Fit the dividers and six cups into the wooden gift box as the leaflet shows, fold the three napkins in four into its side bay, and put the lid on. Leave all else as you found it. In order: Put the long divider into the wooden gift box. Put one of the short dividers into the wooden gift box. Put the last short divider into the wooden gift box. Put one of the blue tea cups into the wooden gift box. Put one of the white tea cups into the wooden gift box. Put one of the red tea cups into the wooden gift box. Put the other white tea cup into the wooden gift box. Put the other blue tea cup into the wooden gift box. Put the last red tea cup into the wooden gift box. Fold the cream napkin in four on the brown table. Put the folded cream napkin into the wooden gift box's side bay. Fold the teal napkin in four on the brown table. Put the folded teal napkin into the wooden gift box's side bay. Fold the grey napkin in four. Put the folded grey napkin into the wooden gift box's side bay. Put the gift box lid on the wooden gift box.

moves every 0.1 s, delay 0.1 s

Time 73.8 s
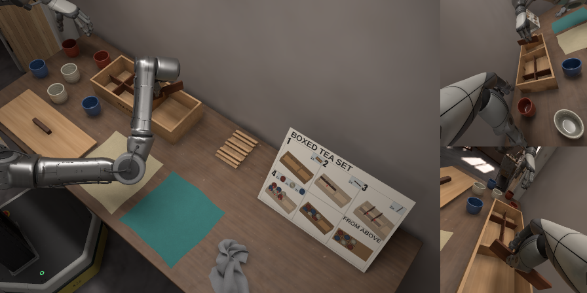C556 R425787506498600501440498580001t517540634i526559635m506556635r489546560e415779419 L341774577500600500401500515104t509510633i525388635m506387635r489387631e233753590

R471499515501485501500t498513496e497498520
R471500515501485501500t498513496e496500522
R472501515500487500500t498513496e495501523
R472504515500489500500t498513496
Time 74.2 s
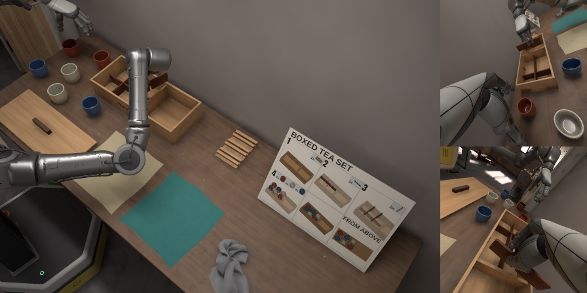C556 R412787513498600501424498565001t517540635i526559635m506556635r489546560e414779427 L341774577500600500401500515104t509510633i525388635m506387635r489387631e233753590

R474505515500492500500t498513496
R476506514500494501500t498513496
R481505511501496501500t498513496
R486504508501497500500t498513496
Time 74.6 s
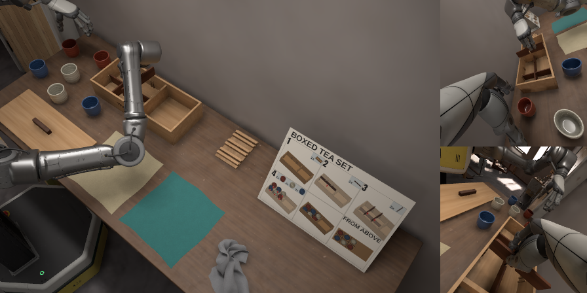C556 R401789520497600500417497555001t517540635i526559635m506556635r489546560e412781434 L340774577500600500401500515104t509510633i525388635m506387635r489387631e233753590

R493502504t498513496
R497500501t498513496
Rt498513496
Rt498513496
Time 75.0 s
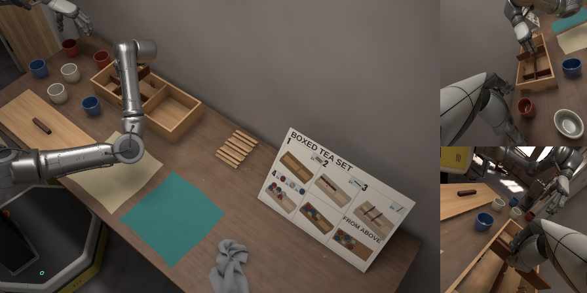C556 R399790522497600501416497554001t517540635i526559635m506556635r489546560e411781436 L340774577500600500401500515104t509510633i525388635m506387635r489387631e233753590

Rt498513496
Rt498513496
R500499498t498513496
R501499498t498513495
Rt497513495
Rt497513496
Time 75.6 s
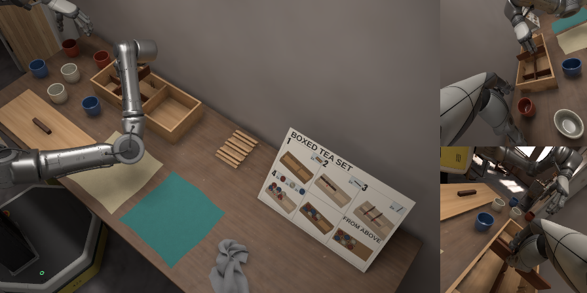C556 R399790522497600501416497554001t517540634i526559635m506556635r489546560e411781435 L340774577500600500401500515104t509510633i525388635m506387635r489387631e233753590

R500499499t497513496
Rt497513496
Rt497513496
Rt497513496
Rt497513496
Rt497513495
Rt497513495
